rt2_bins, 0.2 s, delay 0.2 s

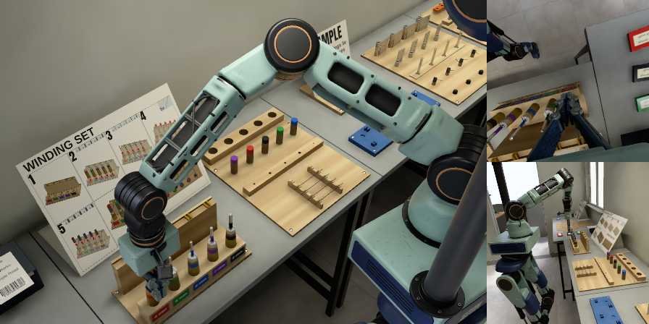R 276 499 117, 0 0 -100, -17 99 0, 0. Base. Camera -303 677 1049, 60 -39 -70, -54 -84 1

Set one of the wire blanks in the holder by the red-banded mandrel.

0 128 128 128 128 128 128 227 128 128 128
